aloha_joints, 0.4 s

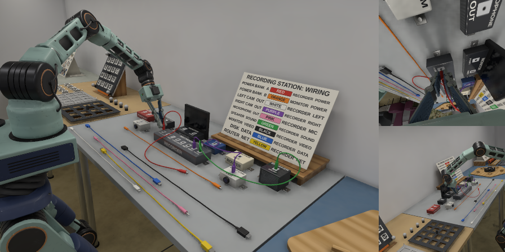R joints -47 63 -30 72 -4 66 120, 558 145 80, 0 -57 -82, 100 1 -1, 10. Torso joints 369. Base. Camera -103 -822 533, 61 70 -37, 76 -64 3
[-0.820, 1.108, -0.525, 1.265, -0.068, 1.145, 2.086, 0.08, 0.369, 0.000, 0.000, 0.000]

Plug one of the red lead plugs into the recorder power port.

[-0.818, 1.127, -0.521, 1.259, -0.064, 1.134, 2.092, 0.00, 0.369, 0.000, 0.000, 0.000]
